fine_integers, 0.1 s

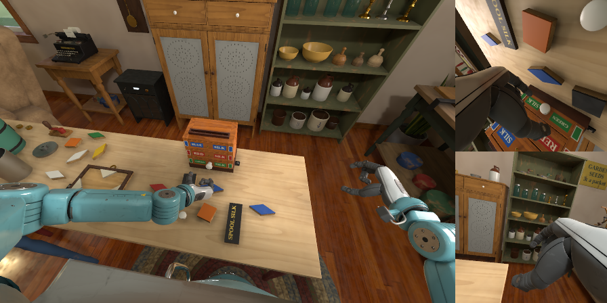R 453 -309 202, 51 43 -74, 85 -35 38, 41, tips 15 8 124, 15 85 125, 6 43 74. L 446 163 89, 88 28 -38, -7 87 48, 42, tips 15 -8 124, 15 -86 126, 7 -43 74. Base. Camera 122 12 651, 64 10 -76, 15 -99 0
45254,-30897,20159,-23025,-17691,-11156,4104,1528,828,12436,1504,8516,12530,610,4349,7421,44598,16309,8940,2378,19866,5600,4172,1480,-776,12436,1502,-8551,12581,663,-4346,7386,0,0,0

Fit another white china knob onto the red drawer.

45252,-30895,20162,-23031,-17692,-11150,4145,1532,807,12434,1509,8574,12525,611,4374,7469,43011,17005,9486,88,21740,4968,4212,1473,-743,12431,1506,-8580,12580,664,-4348,7399,2,-5,-1
